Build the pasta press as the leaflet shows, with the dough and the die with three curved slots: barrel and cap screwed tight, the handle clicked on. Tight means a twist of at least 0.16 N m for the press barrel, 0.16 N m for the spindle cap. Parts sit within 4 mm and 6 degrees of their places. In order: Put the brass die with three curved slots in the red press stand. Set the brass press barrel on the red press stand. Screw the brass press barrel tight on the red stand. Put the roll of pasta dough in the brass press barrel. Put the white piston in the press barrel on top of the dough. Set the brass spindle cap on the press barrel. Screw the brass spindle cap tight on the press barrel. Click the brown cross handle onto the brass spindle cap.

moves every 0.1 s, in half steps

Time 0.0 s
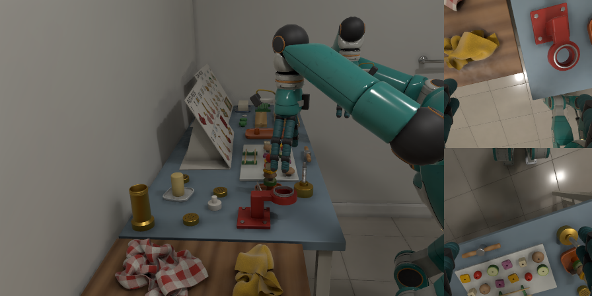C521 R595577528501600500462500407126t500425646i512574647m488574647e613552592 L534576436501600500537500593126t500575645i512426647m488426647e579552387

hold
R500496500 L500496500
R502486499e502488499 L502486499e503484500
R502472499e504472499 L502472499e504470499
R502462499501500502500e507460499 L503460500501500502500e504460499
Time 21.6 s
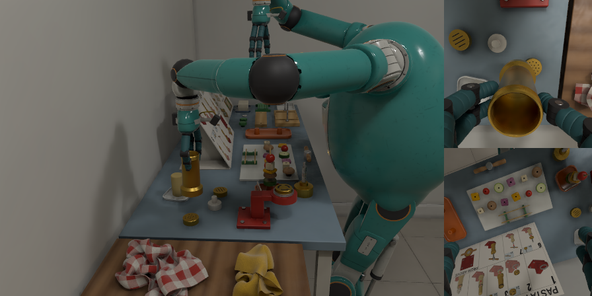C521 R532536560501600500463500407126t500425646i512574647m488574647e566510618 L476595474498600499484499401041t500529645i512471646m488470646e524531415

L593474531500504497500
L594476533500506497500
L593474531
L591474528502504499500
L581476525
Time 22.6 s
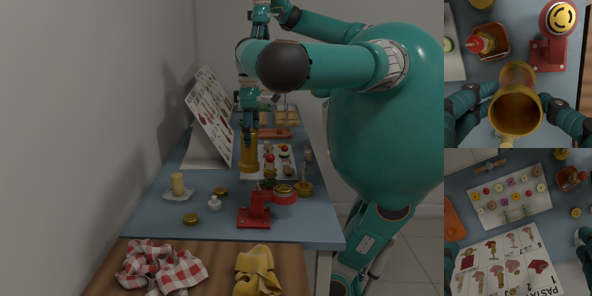C521 R532535560501600500463500407126t500425646i512574647m488574647e566510618 L517585487499600500478500402041t500529645i512471646m488470647e527526413

hold
hold
B499500501
B491503506
B476508514
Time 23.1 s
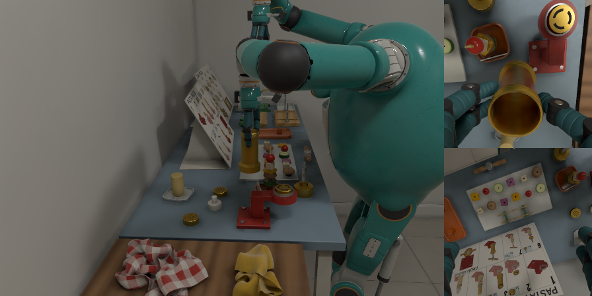C521 R532536559501600500463500407126t500425646i512574647m488574647e567510617 L517585486500600500479500402041t500529645i512471646m488470646e528526412

B463513522
B457515526
B461514524
B472510517
hold
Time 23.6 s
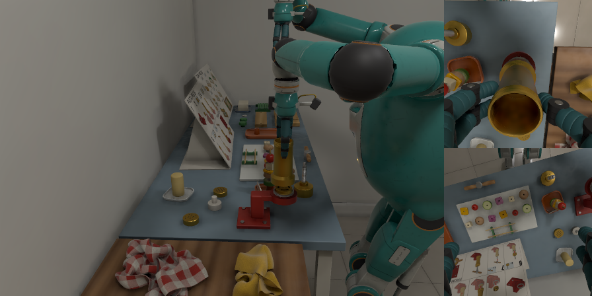C521 R546535538500600500471500404126t500425646i512574647m488574647e575510599 L537585464499600500487500401041t500529645i512471646m488470647e554526391

hold
hold
hold
hold
hold
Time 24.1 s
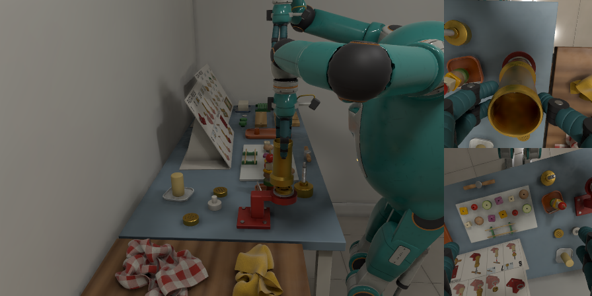C521 R546535538501600500471500404126t500425646i512574647m488574647e574510600 L537585464499600500487500401041t500529645i512471646m488470647e553526392

hold
hold
hold
hold
L503502498502500499500
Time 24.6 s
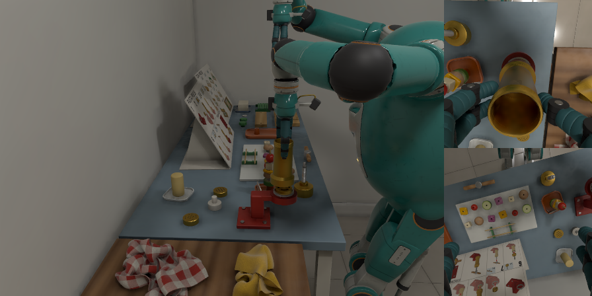C521 R546535538501600500471500404126t500425646i512574647m488574647e574510599 L537585464499600500487500401041t500529645i512471646m488470646e554526391

L503506495505500496500
L505506493
L503504495
L502506499
L500508500
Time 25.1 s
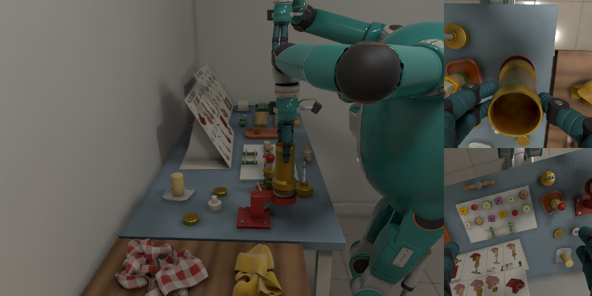C521 R546535538501600500471500404126t500425646i512574647m488574647e574510599 L538587463501600502487502401041t500529645i512471646m488470646e555526390

L500512500
L500514500
L501512502
L501510502
hold
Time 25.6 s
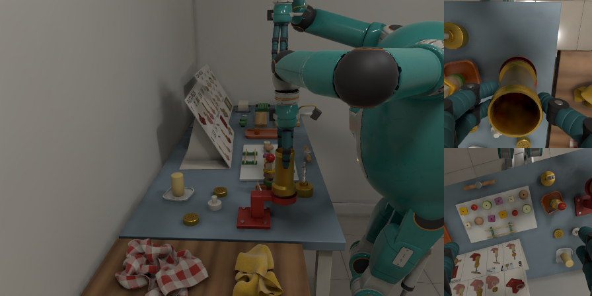C521 R546535538501600500471500404126t500425646i512574647m488574647e575510599 L538591463501600502487502401041t500528645i512471646m488469647e555528390

L503500498500500500500
hold
hold
L503502498500546500500
L503502498500592503500
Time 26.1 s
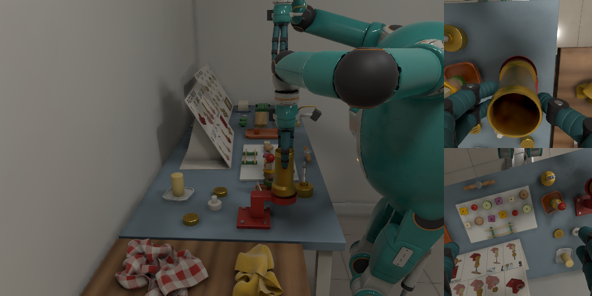C521 R546536538501600500471500404126t500425646i512574647m488574647e574510599 L537591463501600502474502404041t500528645i512471646m488469647e555528390

L503502498500608503500
L503502498500610503500
L504502499501610502500
L506502498501610502500t500476492i500518496m500522493e502498499
L506502498500610503500
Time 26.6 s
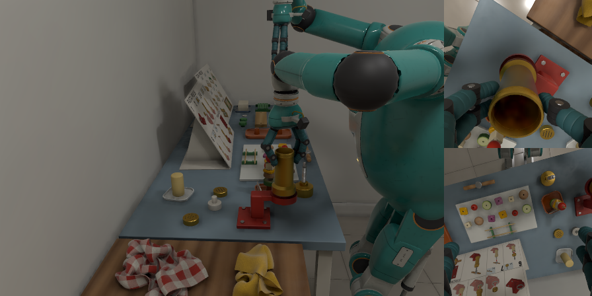C521 R546536538501600500471500404126t500425646i512574647m488574647e574510599 L537592463501600503404501472041t500529645i512472646m488470646e555529389

L506502498500610503500
L508502497500612503500
L508502497500612503500t500474491i500515496m500520494e503498498
L508502497500610503500e503496498
L506502495500610503500e503500500
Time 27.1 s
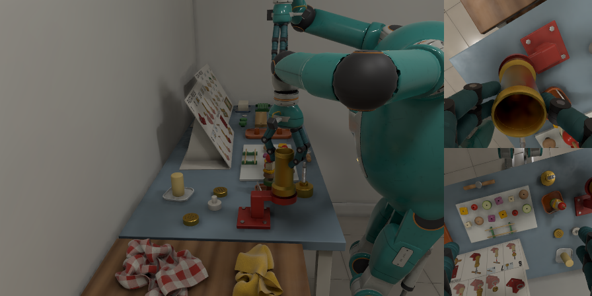C521 R546535539501600500471500404126t500425646i512574647m488574647e574510599 L537592463500600502420499560041t500531646i512474646m488472646e555529390

L508502497498610501500e500502497
L508502497500610503500i500513497m500517495e502500499
R502500499 L506502495501612502500e503500498
L508502494501612502500e506500495
L508502494500610503500e504500499
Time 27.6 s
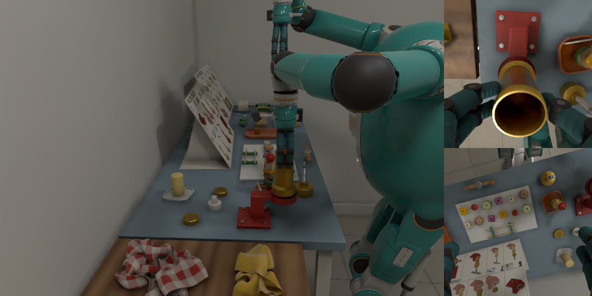C521 R546536539501600500471500404126t500425646i512574647m488574647e574510599 L537592464500600503521497598041t500532646i512474646m488472646e555530390

L508502494498610501500e503500498
L508502494500610500500e503500498
L507502492500610500500e503500498
L508502491500610503500e505500496
L508502491500610503500e505500496
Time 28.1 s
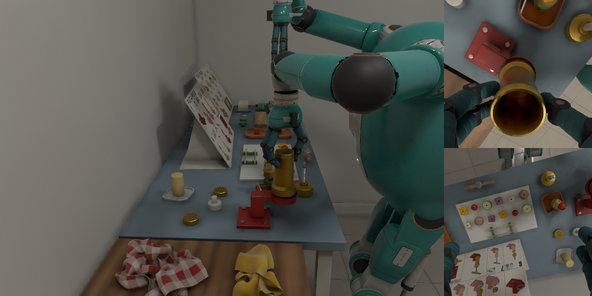C521 R546536539501600500471500404126t500425646i512574647m488574647e574510599 L537592464500600503595499532041t500530645i512472646m488471646e555530390

L505502491498610501500e503500498
L503502490498610501500i500517496m500521494e503500498
L503502490498610501500e503500498
L501502492500610503500e503500498
L501502492500610503500
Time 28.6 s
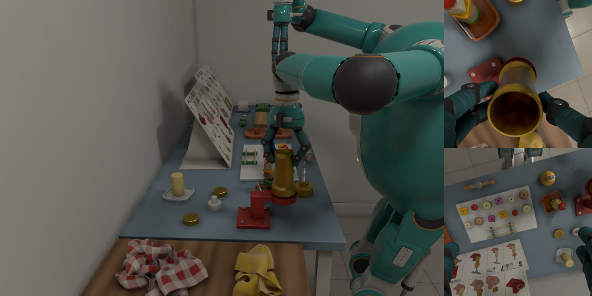C521 R546536539501600500471500404126t500425646i512574647m488574647e575510599 L538592464501600503576501435041t500528645i512471647m488470646e555530389

L501502494500602503500
L501502494498564501500i500519495
hold
hold
hold
L500496500500500500500
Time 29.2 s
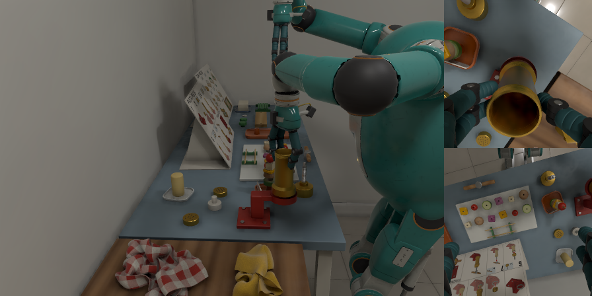C521 R546536538501600500471500404126t500425646i512574647m488574647e574510599 L538592463501600503537502407041t500528645i512470647m488469646e555531389

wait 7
L500500500t500483495i500514497m500516496
Lt500495499i500504499m500505499
Lt500501500i500499500m500499500
Lt500502500i500498500m500498500
Lt500503500i500497500m500497500
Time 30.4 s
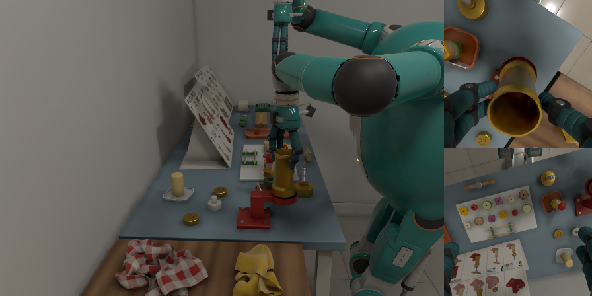C521 R546536538501600500471500404126t500425646i512574647m488574647e574510599 L538592464501600503537502407046t500531645i512468647m488467647e555531390

Lt500504500i500495500m500496500
Lt500506500i500495500m500495500
Li500497500m500498500
hold
Lm500501500
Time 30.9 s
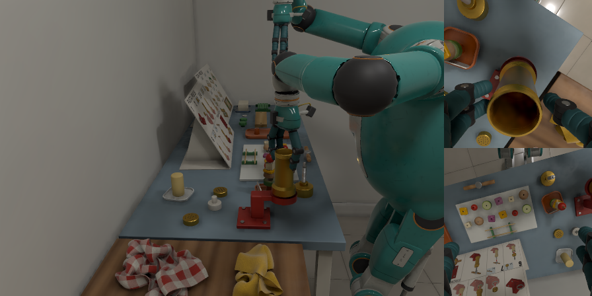C521 R546536538501600500471500404126t500425646i512574647m488574647e574510599 L538592464501600503536502407056t500537645i512464647m488463647e555531390

L500500500500490500500
L500502497499454498500
L500504497498418497500
L500504497499402498500
L500502500500398497500
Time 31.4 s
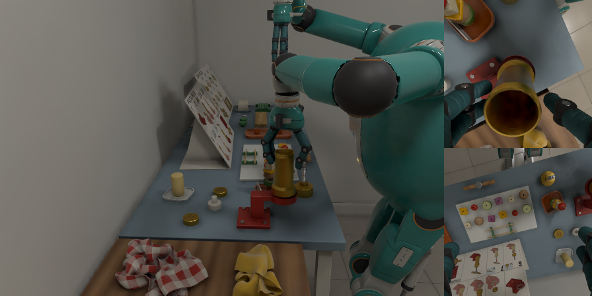C521 R546536538501600500471500404126t500425646i512574647m488574647e574510599 L538593463501600502584501445056t500537645i512464647m488464647e555531389

L500500500500398497500
L500500500500398497500
L500500500500398497500e502492499
L500500500499398496500
L500498500498398497500
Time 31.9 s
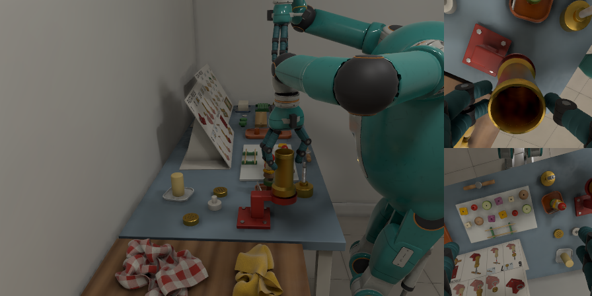C521 R546536538501600500471500404126t500425646i512574647m488574647e574510599 L538593463501600502596498529056t500537645i512464647m488464647e555531389

L500498500499398498500
L500500500500398497500
L500500500500396497500
L500500500499396498500
L500500500499398498500e500494500
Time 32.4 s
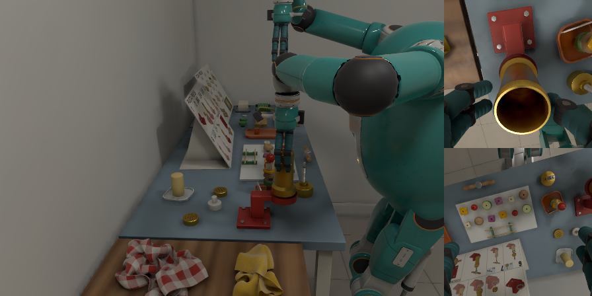C521 R546535538501600500471500404126t500425646i512574647m488574647e574510599 L538593463501600502520498598056t500537645i512464647m488464647e555531389

L500500500500398497500
L500500500499398496500
L500500500499398496500
L500500500500398497500
L500500500500398497500t500499501
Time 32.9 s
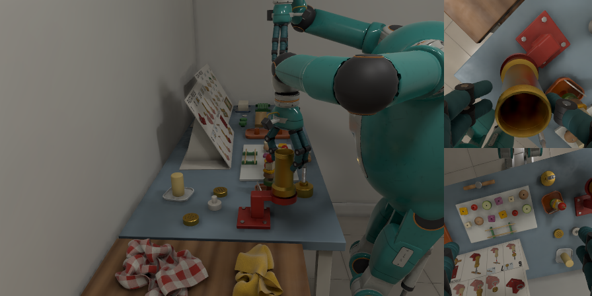C521 R546536538501600500471500404126t500425646i512574647m488574647e574510599 L538593463501600502430499572056t500538645i512464647m488464647e555530389

L500500500499398498500e498492501
L500500500498398497500
L500500500499398496500t500499500
L500500500500398497500
L502500499500398497500
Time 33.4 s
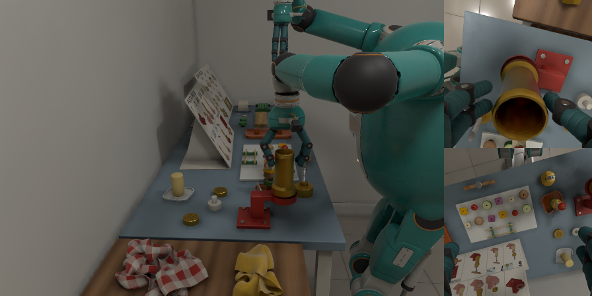C521 R546535538501600500471500404126t500425646i512574647m488574647e574510599 L538593463501600502401501483055t500537646i512464647m488464647e555530389

L500500500500398497500
L500500500498398497500
L500500500498398497500
L500498500500398497500e503492500
L500498500500398497500
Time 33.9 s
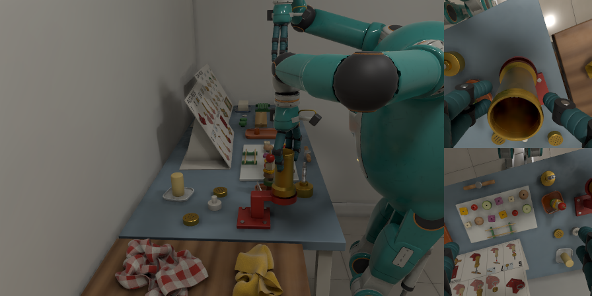C521 R546536538501600500471500404126t500425646i512574647m488574647e574510599 L538592463501600502450502414055t500537646i512464647m488464647e555529389

L500500500500408497500
L500504500499444498500
hold
L500498500500498500500
hold
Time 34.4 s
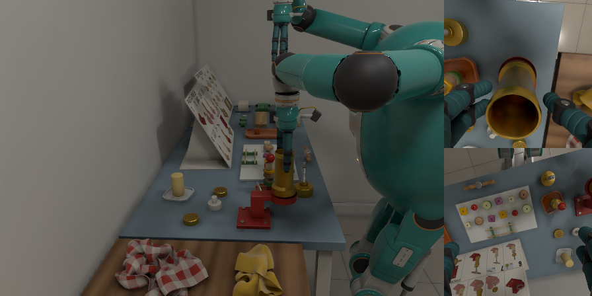C521 R546536538501600500471500404126t500425646i512574647m488574647e575510599 L538592463501600502492502400055t500537646i512464647m488464647e555529390

L500500500t500494500i500505500m500505500
hold
Lt500494500i500505500m500505500
Lt500494500i500506500m500499500
Lt500494500i500506500m500499500
Lt500494498i500504499m500505499
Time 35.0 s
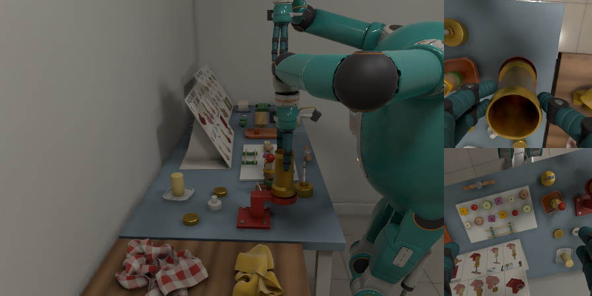C521 R546536538501600500471500404126t500425646i512574647m488574647e575510599 L538592463501600502491502400045t500530646i512469647m488466647e555529390

Lt500486495i500511497m500514497
Lt500477491i500519494m500521495
L500500500500510500500t500475491i500521494m500521495
L500500500501548502500m500521495
L500500500501584502500
L500500500500600503500
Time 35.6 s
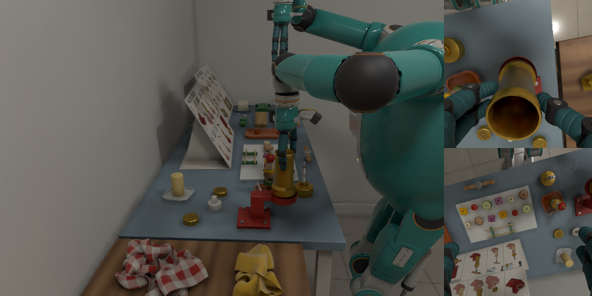C521 R546535538501600500471500404126t500425646i512574647m488574647e575510599 L538593463501600502467503405041t500528645i512471647m488468646e555530389

L501500502500602503500t500475491e498496501
L503500500500602503500
L504500502501602502500
L506500501501604502500
L506500501501604502500
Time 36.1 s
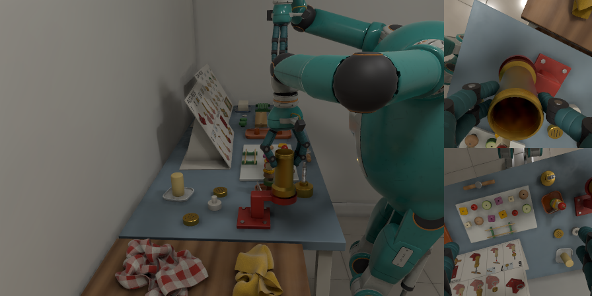C521 R546536538501600500471500404126t500425646i512574647m488574647e575510599 L537593463501600502402501482041t500529646i512472646m488469646e555530390

L507500499500604503500
L507500499500602503500t500473490i500517495m500518495
L507500499500602503500
L509500498501604502500e502494499
L509500498501604502500
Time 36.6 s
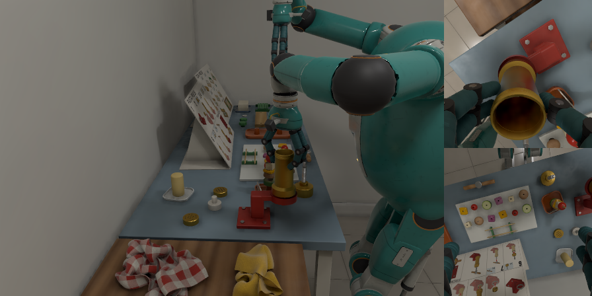C521 R546536538501600500471500404126t500425646i512574647m488574647e575510599 L537593463501600502430499571041t500531646i512474646m488471646e555530390

L509500498500604503500i500515496m500516496
L510500497500604503500
L509500495501602502500
L511500494501602502500
L511500494500604503500
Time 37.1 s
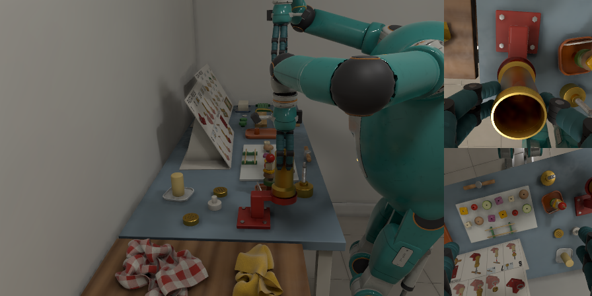C521 R546536539501600500471500404126t500425646i512574647m488574647e574510599 L537593464500600502519498598041t500531646i512473646m488471646e554531390

L509500493498604501500e503494498
L509500493500602500500
L508500491500602500500
L507500489500602500500
L507500489498602501500
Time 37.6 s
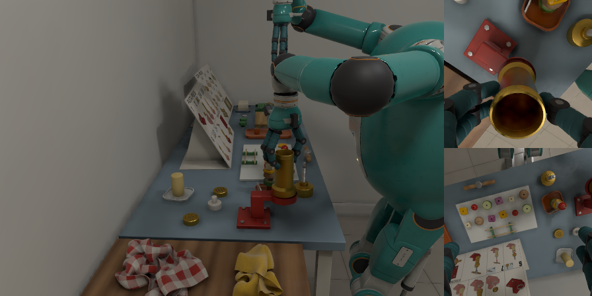C521 R546536539501600500471500404126t500425646i512574647m488574647e575510599 L537593464500600503592499539041t500530646i512472646m488471646e554532390

L506500488500602503500
L504500489500602503500
L501500489498602501500i500518495m500518496e503492498
L500500490498602501500
L498500491500602503500
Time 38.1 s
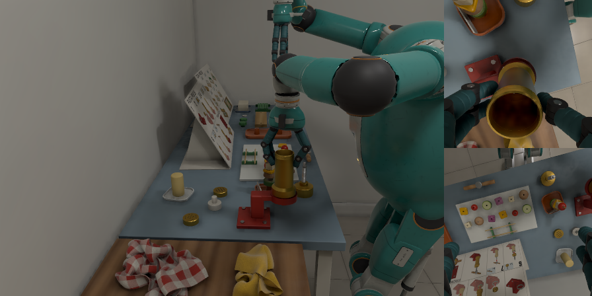C521 R546536539501600500471500404126t500425646i512574647m488574647e575510599 L538593464501600503584501446041t500528645i512471647m488468646e555531390

L498500491500602503500
L498500494500592503500i500520494m500520495
L498500494498554501500
L498500497498518501500
hold
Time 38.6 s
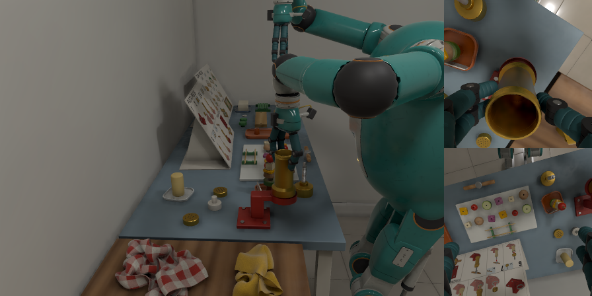C521 R546535538501600500471500404126t500425646i512574647m488574647e574510599 L538593463501600502535502406041t500527645i512470647m488468647e555532389

hold
Lt500483494i500515496m500515496
Lt500495499i500504500m500505500
Lt500501500i500499500m500499500
Lt500502500i500498500m500498500
Lt500503500i500497500m500497500
L499500498t500505500i500496500m500496500
Lt500507500i500496500m500496500
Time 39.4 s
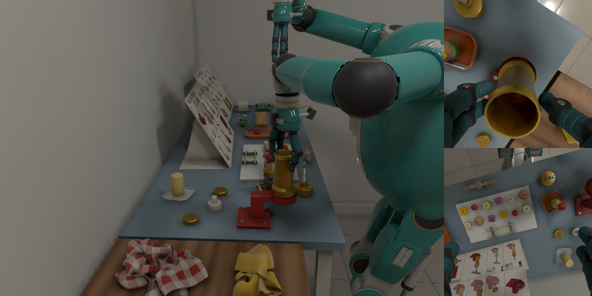C521 R546536538501600500471500404126t500425646i512574647m488574647e574510599 L538593463501600502535502406051t500533645i512465647m488463647e555532389

Li500497499m500499500
Lt500503500i500499499m500501500
Lm500502500
L500500500500490500500
L500500500500456497500
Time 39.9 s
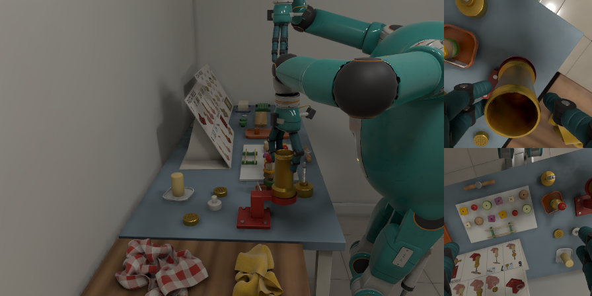C521 R546536538501600500471500404126t500425646i512574647m488574647e574510599 L538593463501600502542502409055t500537645i512464646m488464647e555532389

L500500500500422497500
L500500500500406497500
L500500500500404497500e502492499
L500500500499404498500
L500498500499404498500
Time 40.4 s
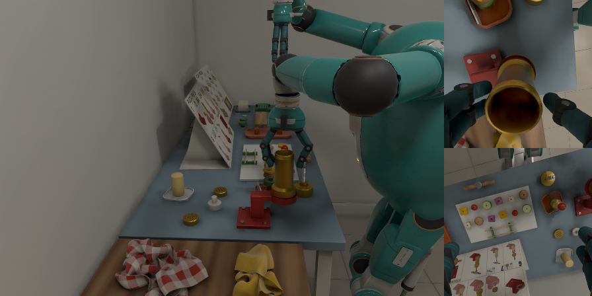C521 R546536538501600500471500404126t500425646i512574647m488574647e574510599 L538593463500600502597500475055t500537645i512464646m488464647e555531389

L500500500500404497500
L500500500500414497500
L500500500500448497500
hold
hold
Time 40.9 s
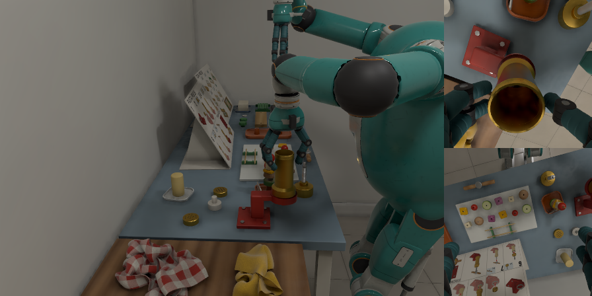C521 R546535538501600500471500404126t500425646i512574647m488574647e574510599 L538593463501600502597498525055t500537645i512464646m488464647e555531389

Lt500499500i500501500m500501500
Lt500495500i500505500m500505500
hold
Lt500495500i500505500m500505500
Lt500495500i500499500m500505500
Lt500495500i500499500m500505500
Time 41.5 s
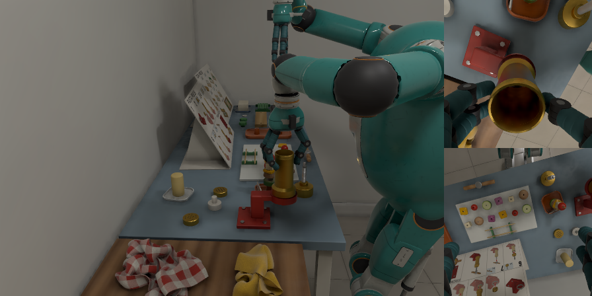C521 R546536538501600500471500404126t500425646i512574647m488574647e574510599 L538593463501600502597498525045t500531646i512467646m488470647e555531389

Lt500501500m500506500
Lt500495499i500504500m500504499
Lt500485496i500512498m500511497
Lt500476492i500518496m500518495
Lt500475491i500519495m500519494
L498500501498518501500t500474491i500520495m500520494
L498500501500544503500t500475491
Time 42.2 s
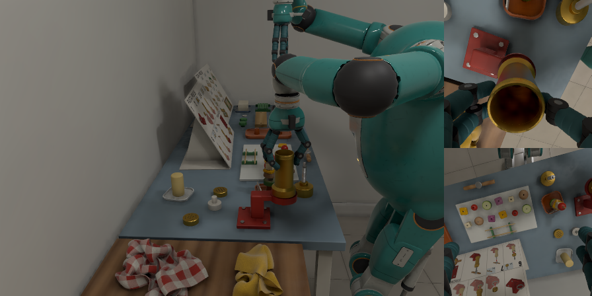C521 R546535538501600500471500404126t500425646i512574647m488574647e574510599 L538593463501600502599499515040t500528645i512468646m488472646e555531389

L498498501501560502500
L501498502501566502500
L502500503501564502500e500494500
L502500503501560502500
L502498503500556500500
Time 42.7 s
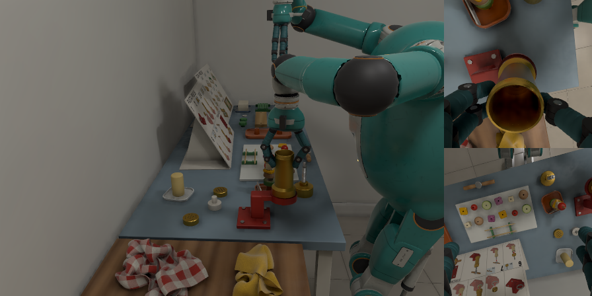C521 R546536538501600500471500404126t500425646i512574647m488574647e574510599 L537593463501600502591500459040t500528645i512468646m488472647e555531389

L504498505500554500500
L505500503501540502500
L505498503501520502500
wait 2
Lt500483495i500515497m500515496
Lt500495499i500505499m500504499
L507496505t500501500i500499500m500499500
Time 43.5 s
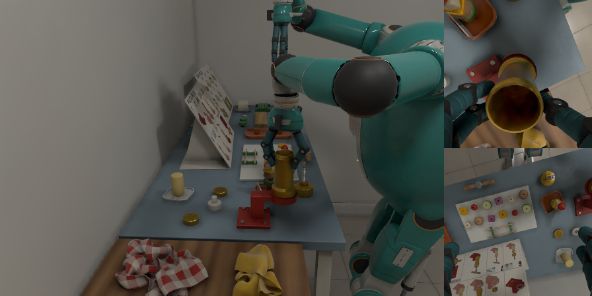C521 R546535538501600500471500404126t500425646i512574647m488574647e574510599 L537593463500600502580501440041t500528645i512467647m488471647e555531389

Lt500502500i500498500m500498500
L505498503t500503500i500497500m500498500
Lt500505500i500496500m500496500
Lt500510500i500493500m500492499
L502496499t500508500i500496500m500492499
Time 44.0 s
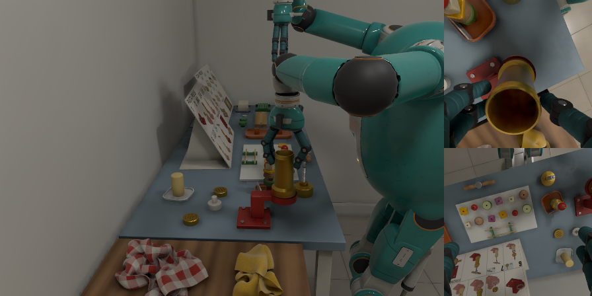C521 R546535538501600500471500404126t500425646i512574647m488574647e574510599 L538593463500600502579501439054t500535645i512462647m488465647e555531389

L500482500i500499500m500495499
L498462501m500499500
L494436502500496497500
L483422508500492497500
L454442523502484499500m500501500
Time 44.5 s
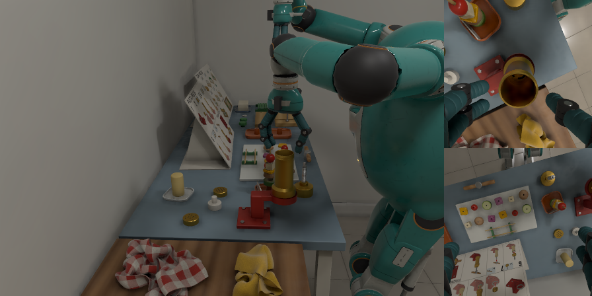C521 R546535538501600500471500404126t500425646i512574647m488574647e574510599 L536580464501600503581500441061t500539645i512461647m488461646e554526390

L425474541503476498500
L411496549505472496500
L408506552505468496500e452518558
L410516550504466499500
L413524551506464501500
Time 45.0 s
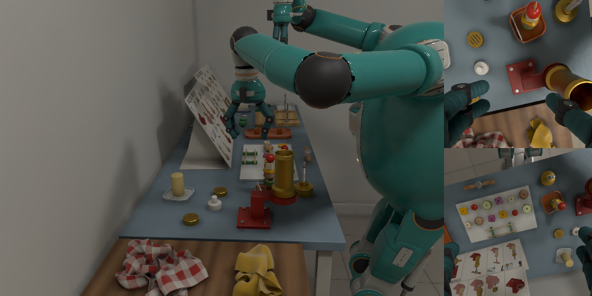C521 R546535538501600500471500404126t500425646i512574647m488574647e574510599 L513578477503600507594499465061t500539645i512461647m488461646e541531405

L415534547507462499500
L415538547507460499500
L416544545507460499500
L417548547508460501500
L419550546507462502500
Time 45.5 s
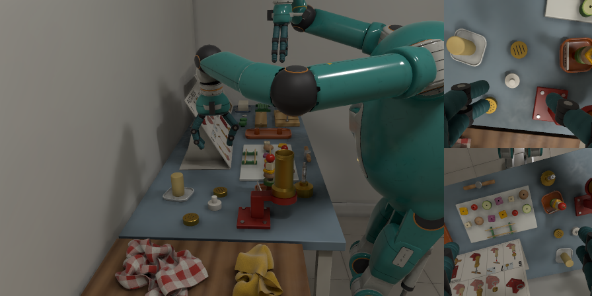C521 R546536538501600500471500404126t500425646i512574647m488574647e574510599 L492587488502599513600498498061t500539645i512461647m488461646e533539422

L421552545505462503500
L421552545507466505500
L422552543507470505500
L430546540505474503500
L438538534502480503500
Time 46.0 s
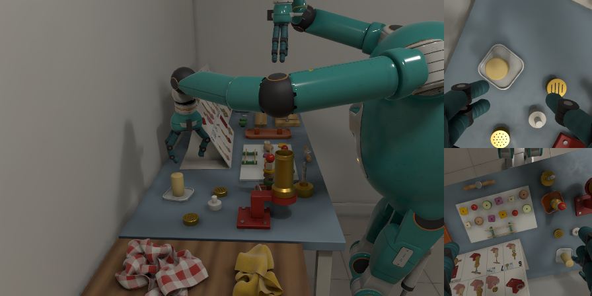C521 R546536538501600500471500404126t500425646i512574647m488574647e574510599 L469602502496598519595498531061t500539645i512461647m488461646e529545443

L451530525502488503500
L466522519502492503500
L482512509
L494504502500498503500
hold
